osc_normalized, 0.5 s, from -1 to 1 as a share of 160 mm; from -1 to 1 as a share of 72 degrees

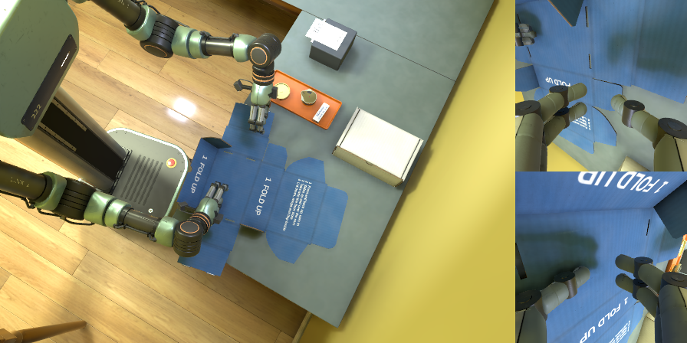R 513 -49 29, 3 68 -73, -7 73 68, 27, tips 0 -21 144, 12 23 147, -12 23 147. L 562 179 104, 13 -49 -86, 5 87 -49, 25, tips 0 19 145, 12 -23 147, -12 -23 146. Base. Camera 713 -255 1198, -10 26 -96, 94 34 -1

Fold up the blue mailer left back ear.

[0.000, 0.000, 0.000, 0.000, 0.000, 0.000, 0.12, 0.000, 0.000, 0.000, 0.000, 0.000, 0.000, 0.000, 0.000, 0.000, 0.313, -0.113, -0.427, 0.044, 0.003, 0.005, 0.53, 0.000, 0.007, 0.000, 0.000, 0.000, 0.000, 0.000, 0.000, 0.000, 0.001, 0.000, 0.001]
